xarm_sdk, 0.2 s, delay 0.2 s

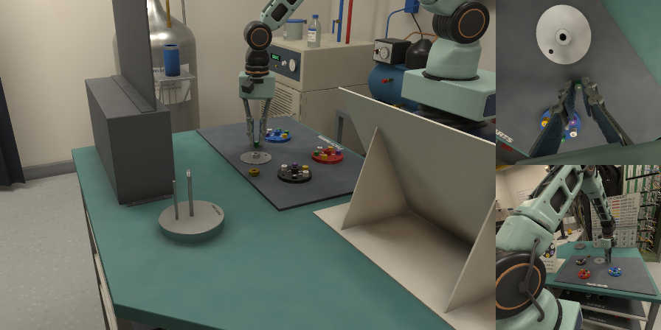R 550 -178 37, 0 -1 -100, 87 -49 1, 13. Base. Camera 1083 847 470, -40 -82 -41, -90 44 0
arm.set_servo_cartesian([549.8, -177.6, 37.0, 179.7, 0.4, 60.6])
arm.set_gripper_position(81)
base.move(0.0, 0.0, 0.0)

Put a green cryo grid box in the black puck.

arm.set_servo_cartesian([550.0, -176.1, 51.2, 179.7, 0.4, 60.2])
arm.set_gripper_position(49)
base.move(0.0, -0.1, 0.0)
